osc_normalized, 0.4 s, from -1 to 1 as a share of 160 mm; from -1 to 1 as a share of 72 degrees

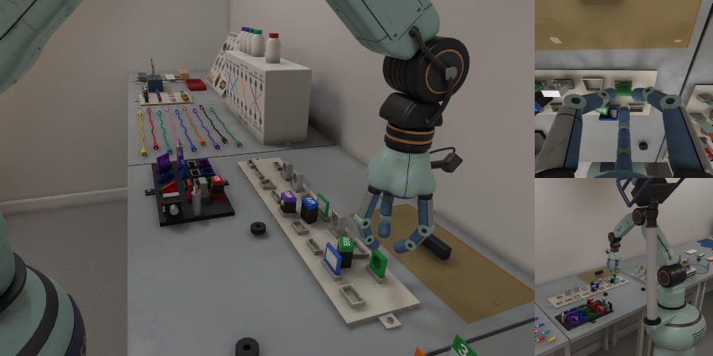R 519 -45 82, -1 0 -100, -51 -86 0, 26, tips 0 -21 147, 18 11 146, -18 11 147. Base. Camera 185 -399 393, 32 84 -43, 94 -35 3

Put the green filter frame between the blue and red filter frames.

[0.001, -0.002, -0.010, 0.002, 0.000, -0.008, 0.63, 0.000, 0.000, 0.000, 0.000, 0.000, 0.000, 0.000, 0.000, 0.000, 0.000, 0.000, 0.000]
